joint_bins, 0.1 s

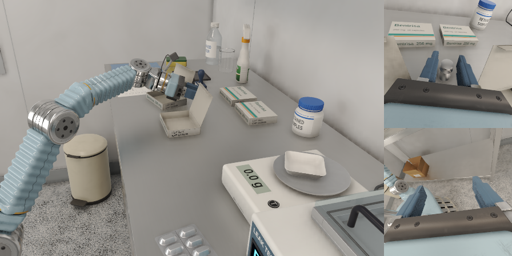R joints -22 -11 -41 88 34 93 109, 390 -302 937, 30 82 -50, 85 -46 -26, 94. L joints 50 11 -37 58 72 59 105, 328 811 954, 84 45 -31, 47 -88 0, 38. Torso joints 252. Camera 790 -110 1363, -42 78 -46, 87 49 2

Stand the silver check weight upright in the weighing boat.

128 128 128 128 128 128 128 255 128 128 128 128 128 128 128 38 128
